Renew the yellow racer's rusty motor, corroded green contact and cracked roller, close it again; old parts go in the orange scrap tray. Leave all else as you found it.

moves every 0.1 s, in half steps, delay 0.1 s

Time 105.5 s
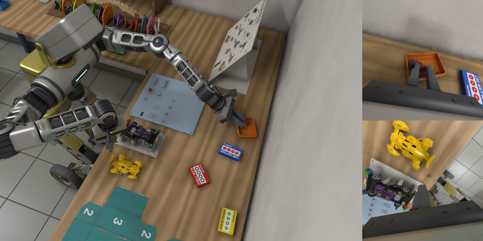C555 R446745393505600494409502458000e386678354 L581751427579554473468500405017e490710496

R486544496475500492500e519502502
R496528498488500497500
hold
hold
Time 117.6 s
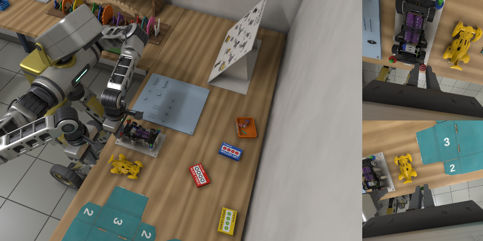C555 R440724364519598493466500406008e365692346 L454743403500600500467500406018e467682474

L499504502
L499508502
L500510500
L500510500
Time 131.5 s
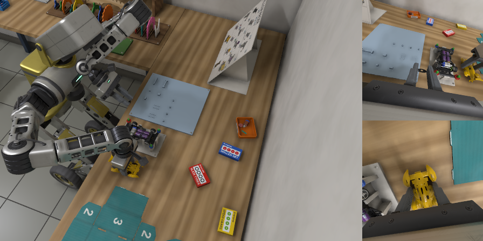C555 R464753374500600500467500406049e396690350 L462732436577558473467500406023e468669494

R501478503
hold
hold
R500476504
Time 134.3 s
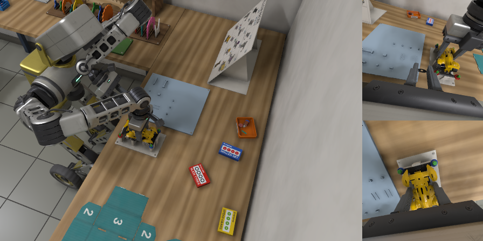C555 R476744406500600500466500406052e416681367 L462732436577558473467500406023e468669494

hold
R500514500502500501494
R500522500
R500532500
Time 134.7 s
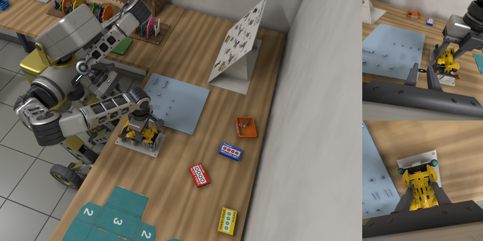C555 R476744406500600500466501406051e416681367 L462732436577558473467500406023e468669494

R498538499
R498536499
hold
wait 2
R498524499
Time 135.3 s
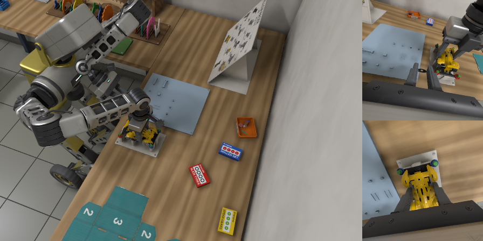C555 R476745406500600500466500406051e416682366 L461732436577558473467500406023e468669494

R498514499
R498506499
R500500500
R500498500
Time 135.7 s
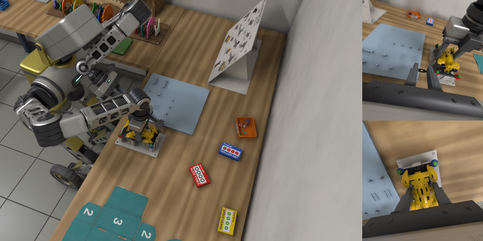C555 R476745406500600500466500406051e416682366 L462732436577558473467500406023e468669494

hold
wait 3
R499498502
hold
R500498500
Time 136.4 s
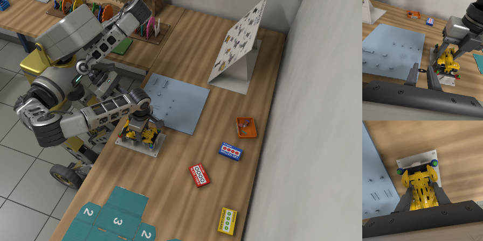C555 R476745406499600501466500406051e416682366 L462732436577558473467500406023e468669494

hold
hold
R500500500500500500517 L493506481
L488512461
L482516440
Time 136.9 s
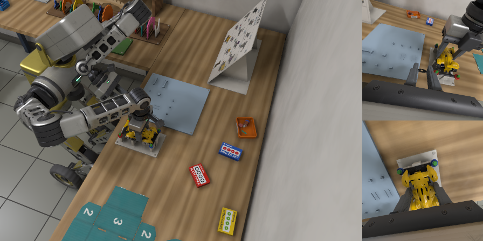C555 R476745406499600500466500406068e416682366 L460733432577558473467500406023e467670489

R500496500 L477520427
R500482500e495486506 L479522423
R500466500 L484522431
R498456499 L496520452
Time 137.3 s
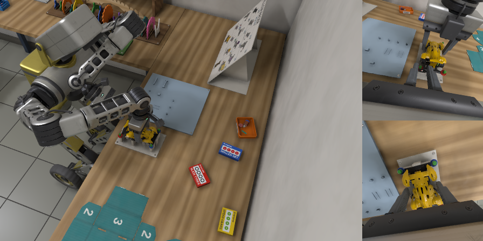C555 R476742406499600500466500406068e415679367 L456737418577558474467500406023e461674475

R494454495499500497500 L510518474
R479452483498500495500 L511510490
R464448468497498492500
R453444455496498489500
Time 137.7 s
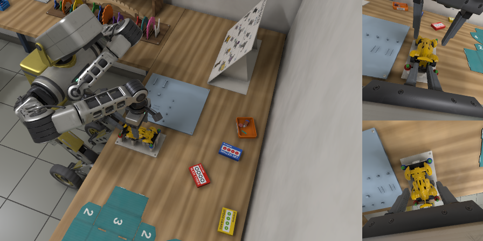C555 R473731403502600499466500406068e408676365 L458740412577558473467500406023e461676473

R444440451495500487500e418484468
R440438449493500486500
R441438448495500487500
R442440446495500487500 L500502500
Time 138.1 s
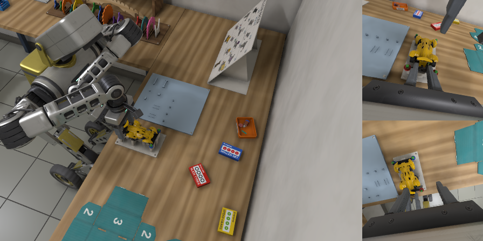C555 R460718392513599496467500406068e389675357 L457740412577558473467500406023e461676473

R444442449495500487500
R454452461495500491500
R469468472496500494500e461504495
R485484484
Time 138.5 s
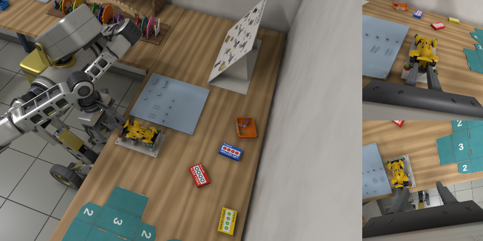C555 R448706382523597492467500406068e376677354 L457741412577558473467500406023e461676473

hold
R500500500
hold
L501500498
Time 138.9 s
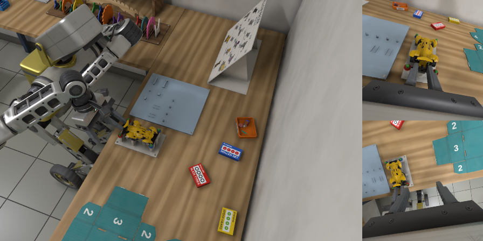C555 R448705381523597492467500406068e376677354 L457740412577558473467500406023e461676473

L511500496
L518502495
L518504495e503498504
L513506495
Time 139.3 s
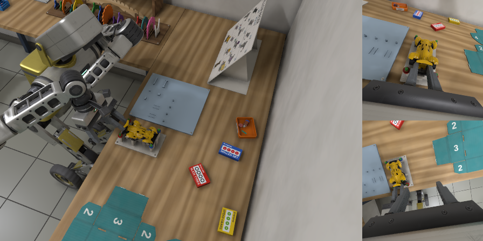C555 R448705381523597492467500406068e376677354 L461741411577558473467500406023e462676474

L506508496
L503512499
hold
hold
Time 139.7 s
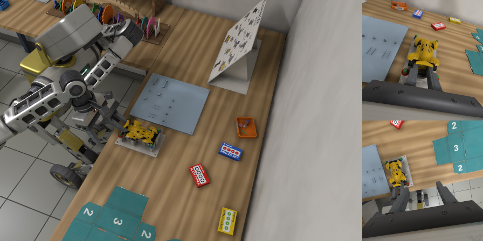C555 R448705381523597492467500406068e376677354 L461742411577558473467500406023e462677473

hold
L500514500
L500522500
L500524500
hold
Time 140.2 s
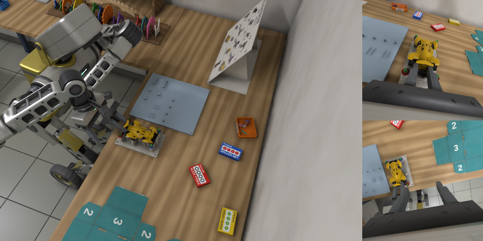C555 R447705381523597492467500406068e376677354 L461743411578556472467500406023e462677472

hold
hold
L500514500
L500506500
L500504500
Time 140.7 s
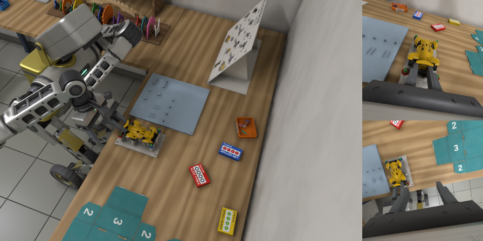C555 R448705381523597492467500406068e376677354 L461743411577557473467500406023e462677473

hold
hold
hold
L500500500500500500500
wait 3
L500500500500500500510
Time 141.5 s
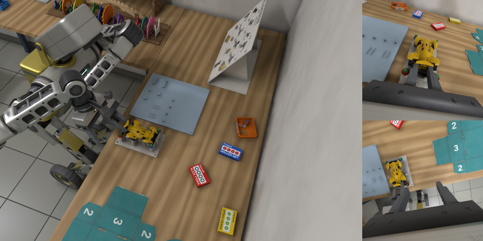C555 R448705381523597492467500406068e376677354 L461743411577558473467500406023e462677473

hold
hold
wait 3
L495496502
L481486507
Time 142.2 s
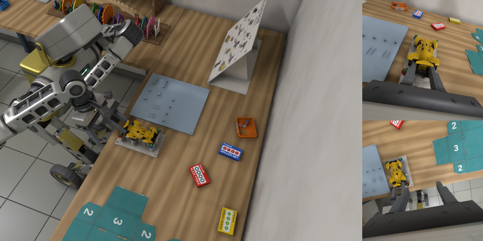C555 R448705381523597492467500406068e376677354 L461742411577558473467500406033e462677473

L475474510501500503500
L479460512503500508500
L497448516506500516500
L532440522509500527500
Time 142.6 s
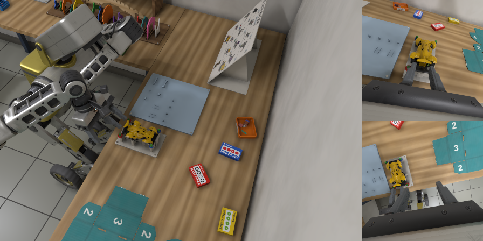C555 R448705381523597492467500406068e376677354 L458732415571565475466500406033e463674478

L563442526511498532500
L579452529511498534500
L572456539512500535500
L545450559513500537500
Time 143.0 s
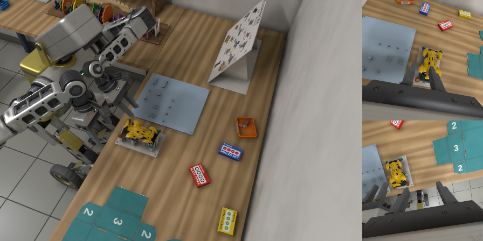C555 R448705381523597492467500406068e376677354 L472722421554582481467500405033e476676495

L514440573513500537500e518498570
L487436578512500535500e504488562
L474442574510500529500e489478555
L474456559509498522500e484476543
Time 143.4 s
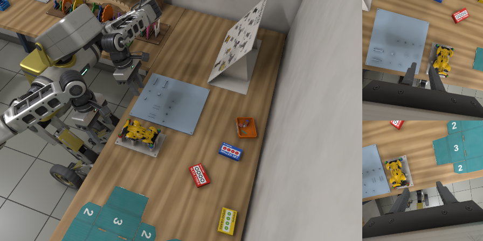C555 R448705381523597492467500406068e376677354 L471709437530595489467499406033e477674510

L482470538506498516500e490484526
L492488516
L498498504502500501500
hold
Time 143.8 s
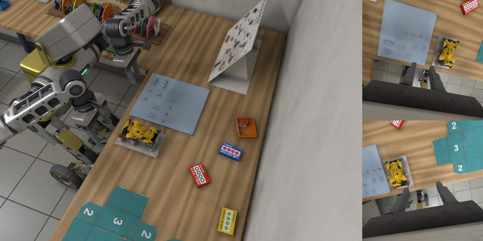C555 R448705381523597492467500406068e376677354 L469705442523597492468500405033e476672513

hold
L523500502500512500500
L548500505497528501500
L572498507496540503500
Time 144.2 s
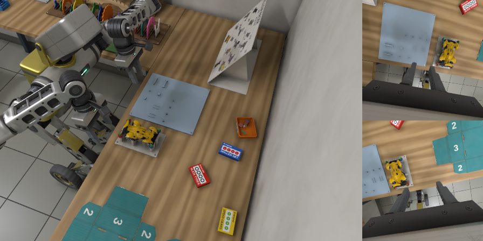C555 R448705381523597492467500406068e376677354 L476705443521597487454499411033e478675515

L585496507495548502500
L591496508495552502500
L593496509496554500500
L593498509496554500500e515530510
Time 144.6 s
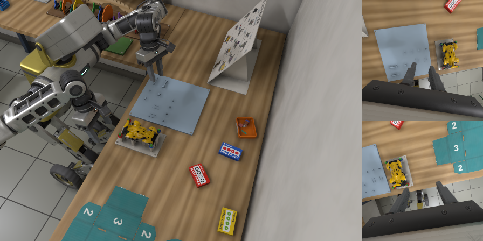C555 R448705381523597492467500406068e376677354 L494704445514597478427495432033e484684520

L591498508496554500500e512522499
L591496510496554500500
L589496509496552500500
L585496507497548501500
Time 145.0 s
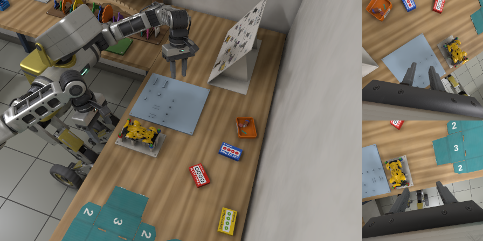C555 R448705381523597492467500406068e376677354 L517703447500596471405491470033e487689517

L577496506497546501500
L564498504496540500500
L552498503496530498500
L532498502499520497500
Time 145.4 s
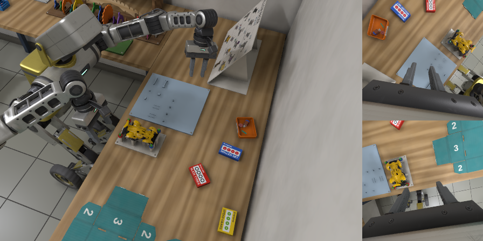C555 R448705381523597492467500406068e376677354 L530703448491595470401490497033e485688503

hold
hold
hold
hold
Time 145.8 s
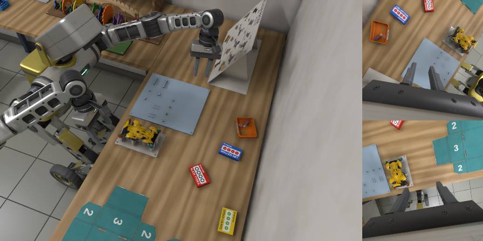C555 R448705381523597492467500406068e376677354 L530703448491595470400491499033e484687499

hold
hold
hold
hold
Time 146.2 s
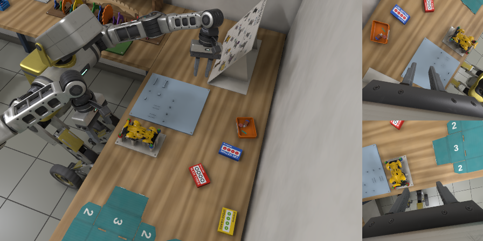C555 R448705381523597492467500406068e376677354 L530703448491595470400491499033e484687499

hold
hold
hold
hold
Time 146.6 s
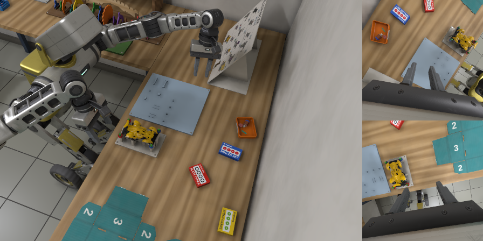C555 R448705381523597492467500406068e376677354 L530703448491595470400491499033e484687499

done
